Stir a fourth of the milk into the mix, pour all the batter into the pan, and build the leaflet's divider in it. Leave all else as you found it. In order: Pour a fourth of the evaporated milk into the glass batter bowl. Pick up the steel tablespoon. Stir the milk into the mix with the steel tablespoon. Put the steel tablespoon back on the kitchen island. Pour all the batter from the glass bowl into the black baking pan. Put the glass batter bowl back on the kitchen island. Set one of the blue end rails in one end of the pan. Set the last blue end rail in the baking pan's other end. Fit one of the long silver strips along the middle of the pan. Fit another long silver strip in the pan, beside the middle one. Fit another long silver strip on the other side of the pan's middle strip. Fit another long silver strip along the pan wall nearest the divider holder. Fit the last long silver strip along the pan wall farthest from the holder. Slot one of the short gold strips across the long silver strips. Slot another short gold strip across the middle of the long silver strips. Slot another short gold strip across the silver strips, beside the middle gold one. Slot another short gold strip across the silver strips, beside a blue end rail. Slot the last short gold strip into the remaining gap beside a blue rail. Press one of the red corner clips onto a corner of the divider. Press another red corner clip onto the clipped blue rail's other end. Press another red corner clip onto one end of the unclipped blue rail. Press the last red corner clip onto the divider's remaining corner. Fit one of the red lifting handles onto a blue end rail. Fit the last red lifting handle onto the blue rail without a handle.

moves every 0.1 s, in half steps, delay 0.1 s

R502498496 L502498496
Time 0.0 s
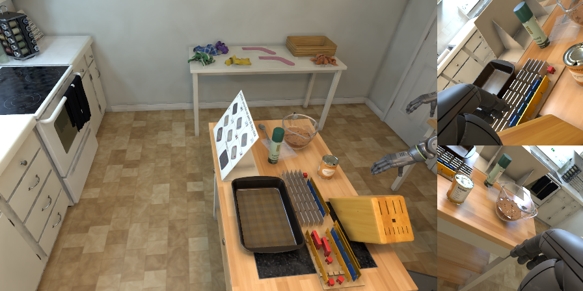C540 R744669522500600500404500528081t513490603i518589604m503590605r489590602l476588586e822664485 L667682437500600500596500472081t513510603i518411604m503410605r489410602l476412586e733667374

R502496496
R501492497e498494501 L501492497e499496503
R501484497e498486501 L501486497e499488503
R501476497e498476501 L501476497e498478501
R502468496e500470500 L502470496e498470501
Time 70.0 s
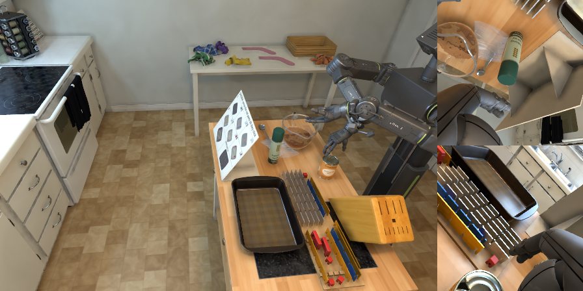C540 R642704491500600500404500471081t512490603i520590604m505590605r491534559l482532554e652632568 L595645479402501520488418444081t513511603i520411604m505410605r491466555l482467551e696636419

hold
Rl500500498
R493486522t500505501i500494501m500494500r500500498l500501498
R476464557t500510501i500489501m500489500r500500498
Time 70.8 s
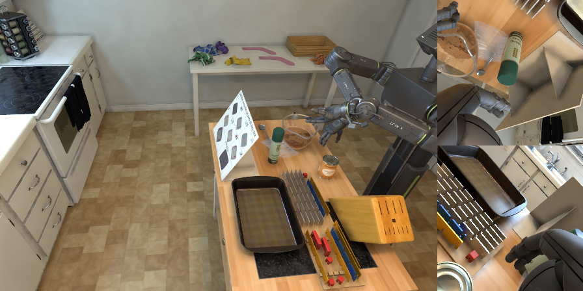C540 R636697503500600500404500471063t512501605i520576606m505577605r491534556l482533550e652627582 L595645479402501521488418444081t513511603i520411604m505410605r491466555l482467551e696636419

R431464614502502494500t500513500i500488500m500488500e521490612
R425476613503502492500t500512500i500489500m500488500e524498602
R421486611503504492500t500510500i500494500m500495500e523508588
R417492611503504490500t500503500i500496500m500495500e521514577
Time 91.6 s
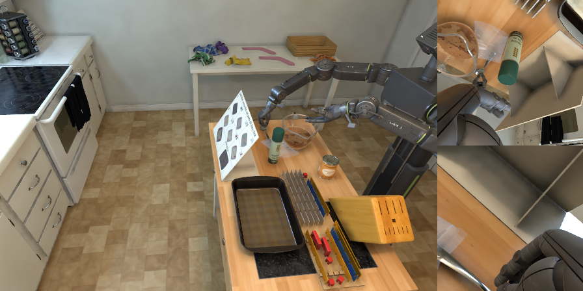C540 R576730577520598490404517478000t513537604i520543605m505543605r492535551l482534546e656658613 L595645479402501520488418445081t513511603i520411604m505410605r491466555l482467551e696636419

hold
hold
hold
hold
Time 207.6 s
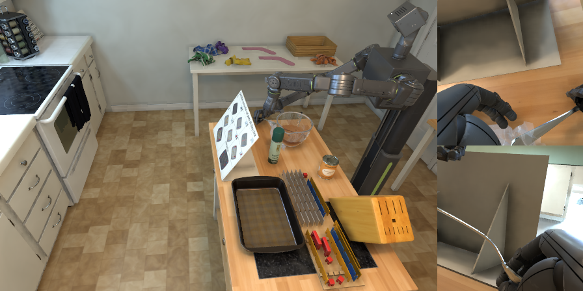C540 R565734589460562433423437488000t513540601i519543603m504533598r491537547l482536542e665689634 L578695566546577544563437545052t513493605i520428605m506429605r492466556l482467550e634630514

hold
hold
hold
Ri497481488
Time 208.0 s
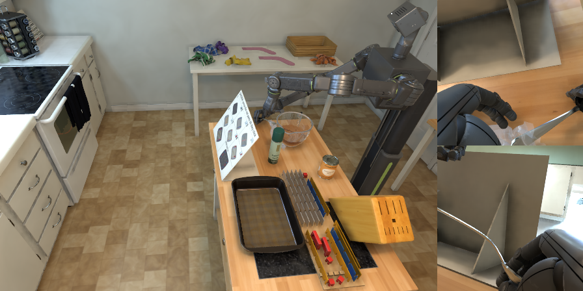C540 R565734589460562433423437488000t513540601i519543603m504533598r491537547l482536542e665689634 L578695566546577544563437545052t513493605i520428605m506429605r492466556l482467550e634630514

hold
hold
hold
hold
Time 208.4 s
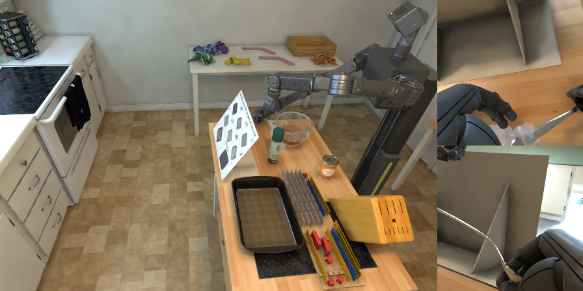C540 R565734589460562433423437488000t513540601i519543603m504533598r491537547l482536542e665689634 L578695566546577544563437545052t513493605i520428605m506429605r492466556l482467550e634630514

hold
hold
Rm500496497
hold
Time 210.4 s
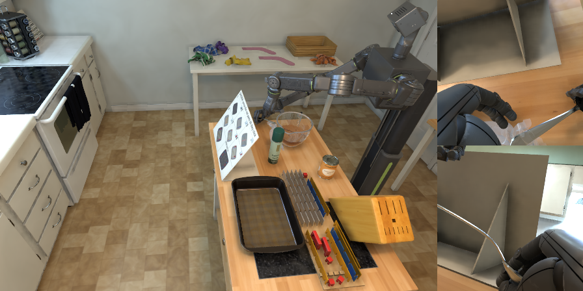C540 R565734589460562433423437488000t513540601i519543603m504533598r491537547l482536542e665689634 L578695566546577544563437545052t513493605i520428605m506429605r492466556l482467550e634630514

Ri496480487
hold
hold
Rt510527483
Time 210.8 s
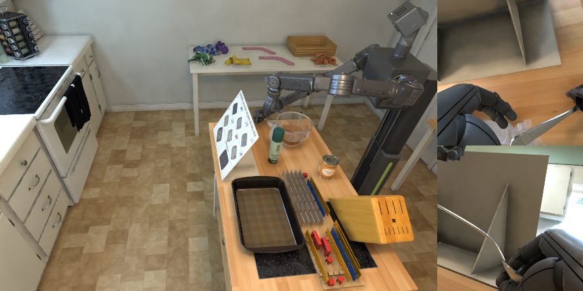C540 R565734589460562433423437488000t514540601i519543603m504533598r491537547l482536542e665689634 L578695566546577544563437545052t513493605i520428605m506429605r492466556l482467550e634630514

hold
hold
Rm500495496
hold
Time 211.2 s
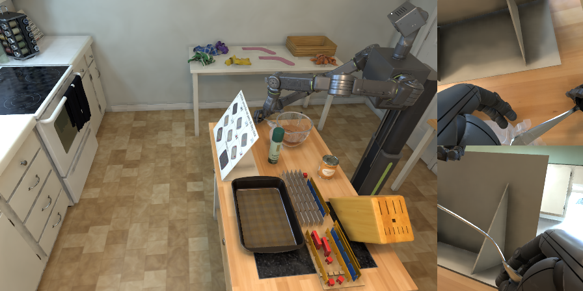C540 R565734589460562433423437488000t514540601i519543603m504533598r491537547l482536542e665689634 L578695566546577544563437545052t513493605i520428605m506429605r492466556l482467550e634630514

hold
Rm500496497
hold
hold
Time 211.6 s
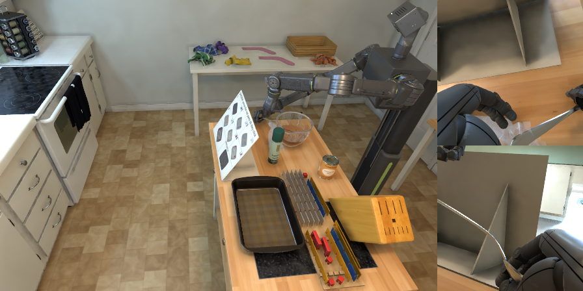C540 R565734589460562433423437488000t514541601i519543603m504533598r491537547l482536542e665689634 L578695566546577544563437545052t513493605i520428605m506429605r492466556l482467550e634630514

Rt510525484
Rm500495496
Ri495479486
hold
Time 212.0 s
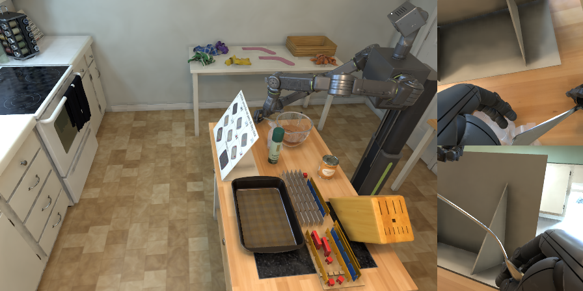C540 R565734589460562433423438488000t514542600i520543603m504533598r491537547l482536542e665689634 L578695566546577544563437545052t513493605i520428605m506429605r492466556l482467550e634630514

hold
hold
hold
hold
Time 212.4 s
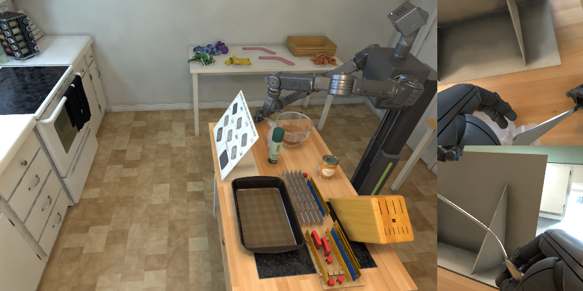C540 R565734589460562432423438489000t514542600i519543603m504533598r491537547l482536542e665689634 L578695566546577544563437545052t513493605i520428605m506429605r492466556l482467550e634630514

hold
hold
R498496502505504503500 L502510500495508505500t500495500i500505500m500505500
R493498505509508504500 L502524502491516508500t500490500i500510500
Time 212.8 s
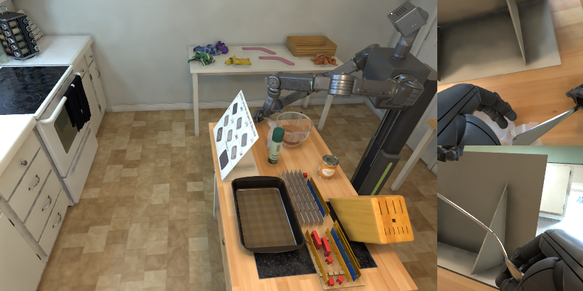C540 R565734589460562432423438489000t514542600i519543603m504533598r491537547l482535542e665689634 L578695566546577544563437545052t513493605i520428605m506429605r492466556l482467550e634630514

R489498506514510507500 L502534502488524511500i500507500m500505500
R487498509516510507500 L503538504488526511500t500496500i500505500m500505500
R487498509516510507500m500495497 L500538502486526513500t500498500i500503500m500505500
R487498507516510507500 L500538502486524513500t500498499m500501500
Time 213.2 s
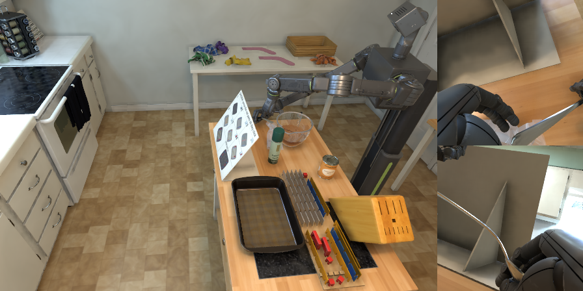C540 R563735591455565439424436488000t514542600i519543603m504533598r491537547l482535542e665690634 L577700566546582534571443541036t513484605i520436606m505434605r492466556l482467550e634632516

R493498505511508506500 L502536502488524513500t501486497i499508499m500505499r500500498l501499499
L502536502488524511500t500499500i499500500m500501500r500500499l501500500
L502524502i500499500
Ri495478485 L504512501495508505500t499507501r500500501
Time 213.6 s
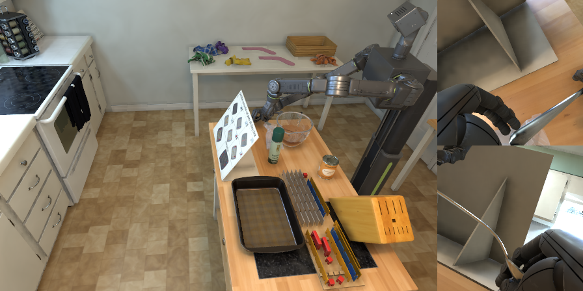C540 R561735592450567446426434486000t514542600i519543603m504533598r491537547l482535542e665690632 L577707566545587520580451534023t513476603i520442605m505439605r492466555l482467549e634635519

L504502499
hold
hold
hold
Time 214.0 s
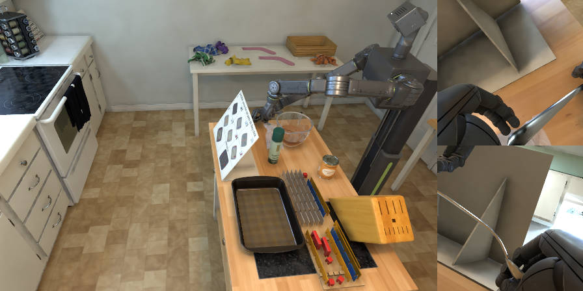C540 R561735592449567446426434486000t513542600i519543603m504533598r491537547l482535542e665690632 L577709566544588517582453532032t512483604i520439605m505438605r492466556l482467550e634635520

hold
R504494499
hold
hold
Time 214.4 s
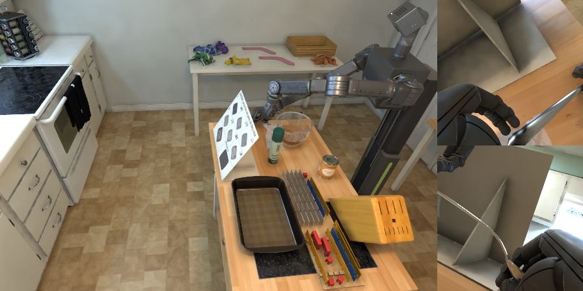C540 R561735592449567446426434486000t513542600i519543603m504533598r491537547l482535542e665690633 L577709566543588517582453532032t512483604i520439605m505438605r492466556l482467550e634635520

hold
R504496499
hold
hold
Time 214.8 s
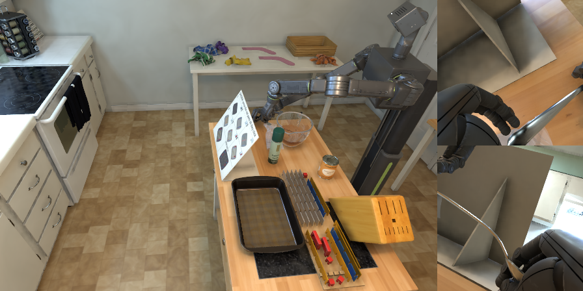C540 R561735592449567446426434486000t513542600i519543603m504533598r491537547l482535542e665690633 L577709566543588517582453532032t512483604i520439605m505438605r492466556l482467550e634635520

hold
Rt510523485m499494496
Rt506526481i497487494m499495497
Rt506527480i497487493
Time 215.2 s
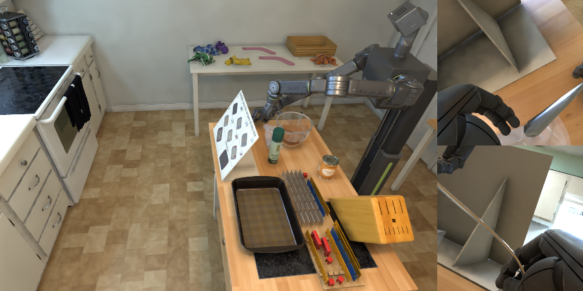C540 R561735592449567446426434487000t513544600i519541602m504533598r491537547l482535542e665690633 L577709566543588517582453532032t512483604i520439605m505438605r492466556l482467550e634635520

hold
Rt506525481i496484492
Rt506525481
hold
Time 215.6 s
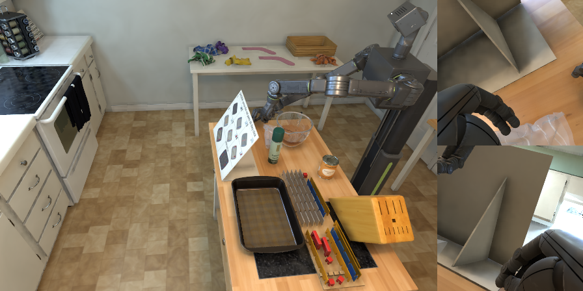C540 R561734592449567446426434487000t513547599i519543603m504533598r491537547l482535542e665690633 L577709566543588517582453532032t512483604i520439605m505438605r492466556l482467550e634635520

Rm499494496
hold
Rt505522484i496487493
Rt504515490i498491496m499498499r500501498l500501499
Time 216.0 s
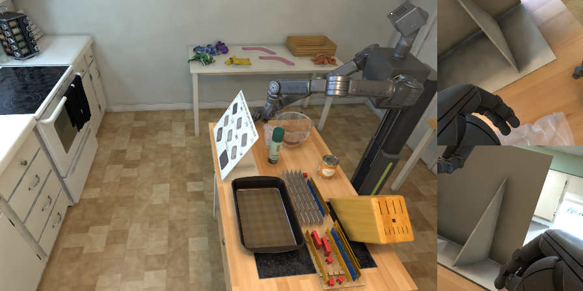C540 R561735592449567446426434487000t513548599i520540603m504533598r491537547l482535542e665690633 L577709566543588517582453532032t512483604i520439605m505438605r492466556l482467550e634635520

Rt503508496i499495499m499502501
Rt502501500i499499500m499505502l500501498
Rt500492504i499504502m499507503r500501498l500501499
Rt500489505i500504502m500508504r500499500l500500501
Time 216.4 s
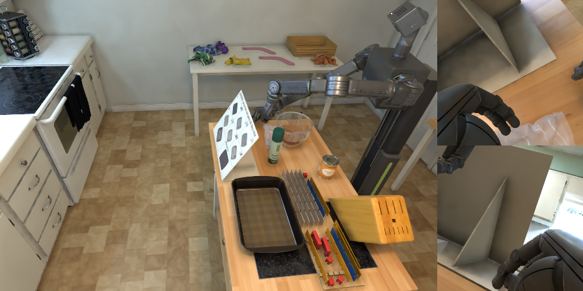C540 R561735592449567446426434487000t514549599i521540604m504535600r491537546l481536541e665690633 L577709566543588517582453532032t512483604i520439605m505438605r492466556l482467550e634635520

Rm501506503r500499502l501499503
Rr500498504l501498504
Ri500501501r500499504
Rr500499503l501499502
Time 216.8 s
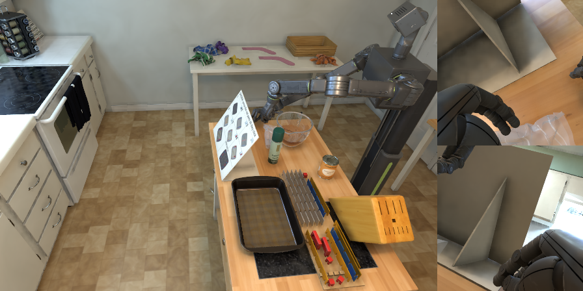C540 R561735592449567446426434487000t514546600i521543605m504539601r491536547l482535543e665690633 L577709566543588517582453532032t512483604i520439605m505438605r492466556l482467550e634635520

Rt499491503i500501501l500499502
Rm500504502
Ri501500500l500500501
Rt498492502
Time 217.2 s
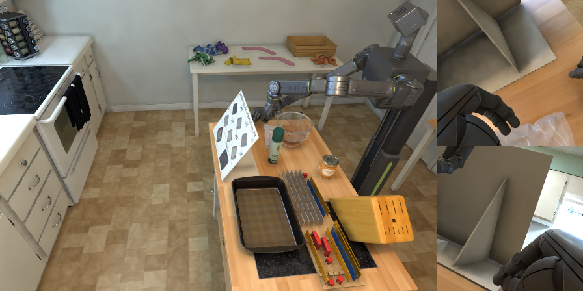C540 R561735592449567446426434487000t514546600i522544606m504538601r492535550l482534546e665690633 L577709566543588517582453532032t512483604i520439605m505438605r492466556l482467550e634635520

Rt498492502i501501500
Rt498492502
hold
Rt498492502i501502500
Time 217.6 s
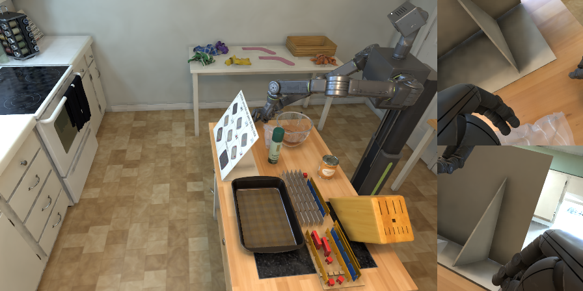C540 R561735592449567446426434487000t514544600i522543606m504537600r492535550l482534546e665690633 L577709566543588517582453532032t512483604i520439605m505438605r492466556l482467550e634635520

Ri501503500
Rt497492502
hold
hold
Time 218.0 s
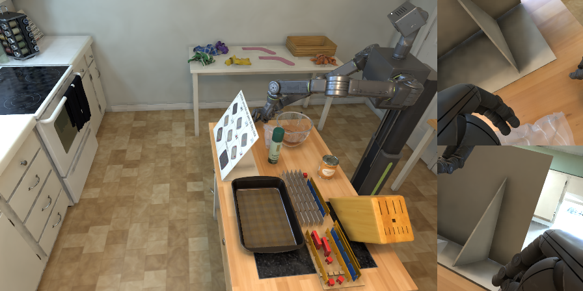C540 R561735592449567446426434487000t514544599i522543606m504537600r492535550l482534546e665690633 L577709566543588517582453532032t512483604i520439605m505438605r492466556l482467550e634635520

Ri502504501
hold
Rt496492502
hold
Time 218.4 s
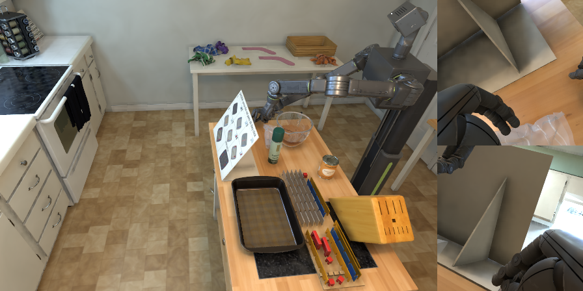C540 R561735592449567446426434487000t514543599i523543606m504537600r492535550l482534546e665690633 L577709566543588517582453532032t512483604i520439605m505438605r492466556l482467550e634635520

hold
hold
hold
hold
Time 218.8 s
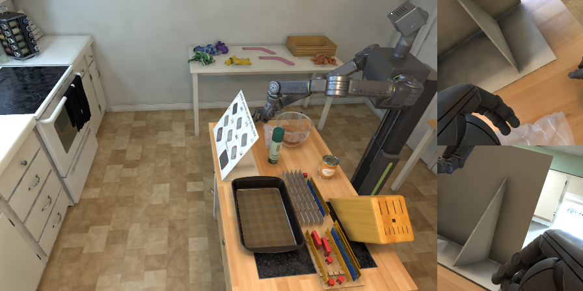C540 R561735592449567446426434487000t514542599i524544606m504536599r492535550l482534546e665690633 L577709566543588517582453532032t512483604i520439605m505438605r492466556l482467550e634635520

hold
hold
hold
hold
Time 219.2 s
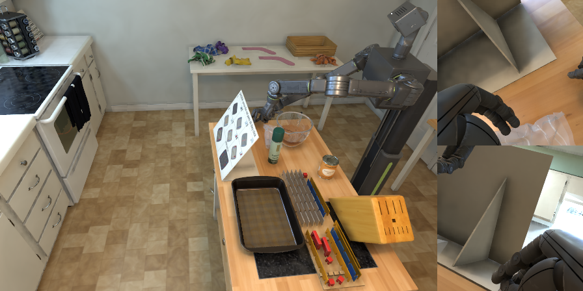C540 R561735592449567446426434487000t514542599i524545606m504536599r492535550l482534546e665690633 L577709566543588517582453532032t512483604i520439605m505438605r492466556l482467550e634635520

hold
hold
Ri500501500
hold
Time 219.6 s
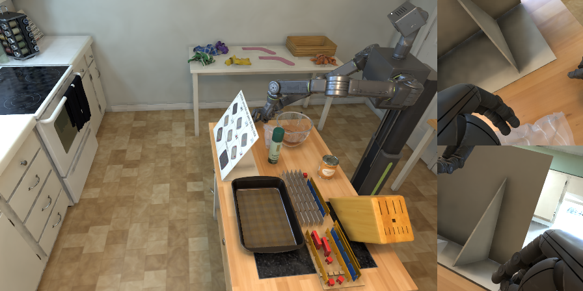C540 R561735592449567446426434487000t514542599i524545606m504536599r492535550l482534546e665690633 L577709566543588517582453532032t512483604i520439605m505438605r492466556l482467550e634635520

hold
hold
hold
hold
